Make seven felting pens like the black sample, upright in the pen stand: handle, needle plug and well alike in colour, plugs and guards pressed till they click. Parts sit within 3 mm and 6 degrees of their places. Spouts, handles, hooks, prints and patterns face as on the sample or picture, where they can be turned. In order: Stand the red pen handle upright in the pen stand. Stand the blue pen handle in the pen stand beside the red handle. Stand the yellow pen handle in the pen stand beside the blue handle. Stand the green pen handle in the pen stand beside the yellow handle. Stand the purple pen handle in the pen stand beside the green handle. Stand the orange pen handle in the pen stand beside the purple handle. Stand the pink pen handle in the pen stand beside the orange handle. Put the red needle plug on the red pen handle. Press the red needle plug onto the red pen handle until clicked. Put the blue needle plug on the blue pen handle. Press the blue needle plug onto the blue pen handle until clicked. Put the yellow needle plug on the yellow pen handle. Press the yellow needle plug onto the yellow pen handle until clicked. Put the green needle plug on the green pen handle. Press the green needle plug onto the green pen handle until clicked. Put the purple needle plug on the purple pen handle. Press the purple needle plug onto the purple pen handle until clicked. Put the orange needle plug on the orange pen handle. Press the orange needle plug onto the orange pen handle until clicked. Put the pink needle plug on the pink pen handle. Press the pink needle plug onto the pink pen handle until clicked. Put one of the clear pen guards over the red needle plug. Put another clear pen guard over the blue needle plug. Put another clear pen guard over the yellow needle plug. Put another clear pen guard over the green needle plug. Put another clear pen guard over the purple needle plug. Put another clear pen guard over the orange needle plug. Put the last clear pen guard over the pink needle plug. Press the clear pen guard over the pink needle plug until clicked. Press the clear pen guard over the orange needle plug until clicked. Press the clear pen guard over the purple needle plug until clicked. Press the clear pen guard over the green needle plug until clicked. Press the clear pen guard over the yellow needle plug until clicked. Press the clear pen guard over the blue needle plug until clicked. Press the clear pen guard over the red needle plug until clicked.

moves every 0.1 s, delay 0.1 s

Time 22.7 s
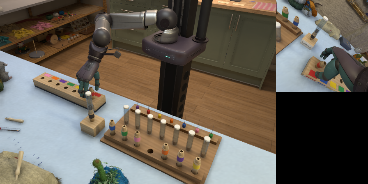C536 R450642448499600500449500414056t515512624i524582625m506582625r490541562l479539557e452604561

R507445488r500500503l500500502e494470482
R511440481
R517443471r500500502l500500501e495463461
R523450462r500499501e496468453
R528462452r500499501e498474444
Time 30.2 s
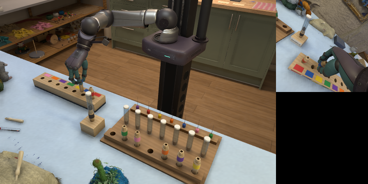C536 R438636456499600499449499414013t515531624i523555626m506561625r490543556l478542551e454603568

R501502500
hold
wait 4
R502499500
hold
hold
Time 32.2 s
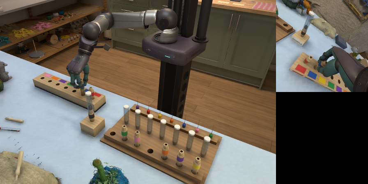C536 R439640455499600498449498414012t516530624i524555626m506561625r490543556l478542551e454606568

hold
hold
R501505501
R501510501
R501514501
R502514500
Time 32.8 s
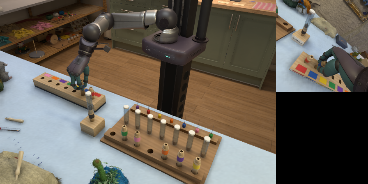C536 R439643455499600498449498414012t516530624i524555626m506561625r490543556l478542551e455607568

R502512500
R501509500
hold
hold
hold
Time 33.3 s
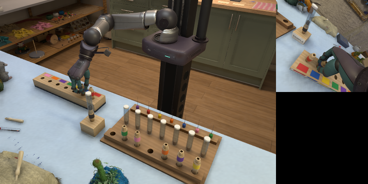C536 R439646455499600498449498414012t516530624i524555626m506561625r490543556l478542551e455609568

Rt501508498i499495498m500496498
R501500501t500499500i500499500m500499500
Rt500498500i500502500m500502500
R501499501t500497500i500505500m500505500
Rt500491500i500517500m500511500r500499502l500499501
R502497500t500481500i499522500m500521500r500496504l500500503
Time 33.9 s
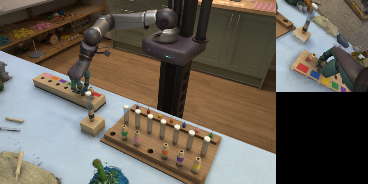C536 R439647455499600499449498414019t515527624i524558625m506564625r490543556l478542551e455609569

R502490500t500486500i500521500m500516500r500499505l500499504e499499498
R503482499r500499503l501497504
R505467497t500499500r500501505l501498505
R509455493e494476489
R519447484e491470478
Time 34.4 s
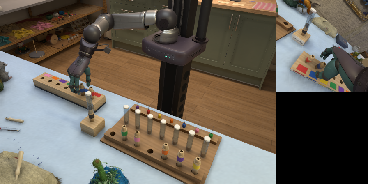C536 R439640454499600498449498414055t515512625i524582626m506582625r490541563l479539557e454604567

R528447475r500500502l500500502e490467469
R538454466
R545463460r500499501e492469452
R551476456r500499501e494475445
R554486453e496481443
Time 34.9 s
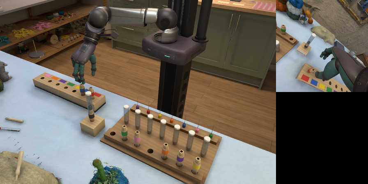C536 R452621442499600499449498414055t515512625i524582626m506582625r490541565l478539560e450591551

R554492452e500483438
R554499452e503486438
R554502452e507490436
R555503452500500500500e511489436
R555503453e515491436
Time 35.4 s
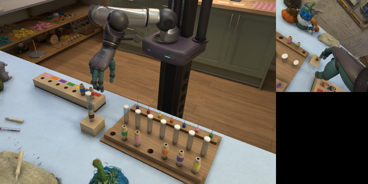C536 R474619422499600499449499414055t515512625i524582626m506582625r490540566l478539560e452585525

R555504453e520493435
R554503452500500500500e524494436
R554504452e528496437
R555503452e532497439
R554504453e536498441
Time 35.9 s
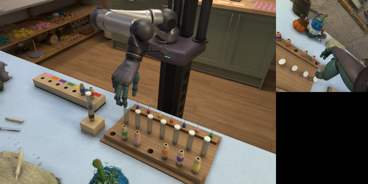C536 R497621402499600500449499414055t515512625i524582626m506582625r490540566l478539560e462583498

R554503453e540500443
R554504453500500500500e544499446
R554503453e548501448
R554504453e552502451
R554504453e556503454
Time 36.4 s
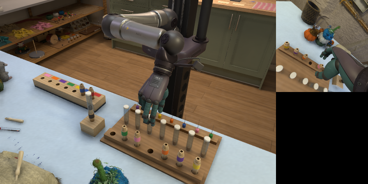C536 R517623384499600500449500414055t515512625i524582626m506582625r490540566l478539560e476582480

R553506453e560505457
R552508455e563505461
R549511458e563506467
R540513466e555508474
R530515475e542509483
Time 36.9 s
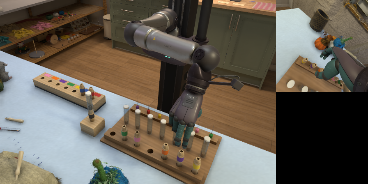C536 R541627363499600501449500414055t515512625i524582626m506582625r490540566l478539560e506584460

R516516486e525509490
R507515494499500499500e511509495
R502512499e504509497
R500508501
hold
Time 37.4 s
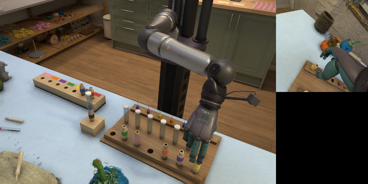C536 R547633357500600500449500414055t515512625i524582626m506582625r490540566l478539560e511588458

R500501502500500500500
hold
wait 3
R499499502
hold
R498499503
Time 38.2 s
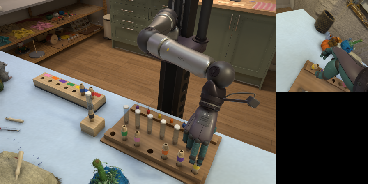C536 R547634357500600500449500414055t515512625i524582626m506582625r490540566l478539560e511588458

hold
R499498502
hold
hold
R500506502t500505500i500495500m500495500
R500513502
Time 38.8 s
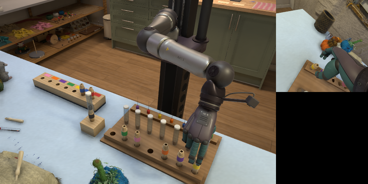C536 R546634357500600500449500414055t515512625i524582626m506582625r490540566l478539560e511588458

R500522502i500495500m500495500
R500527501t500504500i500494500m500495500
R500527501t500504500i500494500m500495500
R500525501t500504500i500494500m500495500e501516499
R500519502t500505500i500494500m500495500
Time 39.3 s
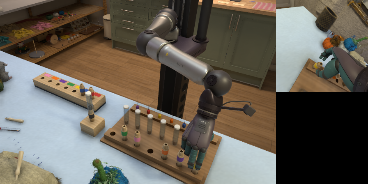C536 R546642357500600500449500414040t515518625i524573626m506574625r490540566l478539560e510591458

R500513502t500505500i500494500m501495500
R500507502t500505500i500494500m501495500
Rt499505500i500494500m500495500
Rt499506500i500494500m500495500
Rt500506500i500494500m500495500
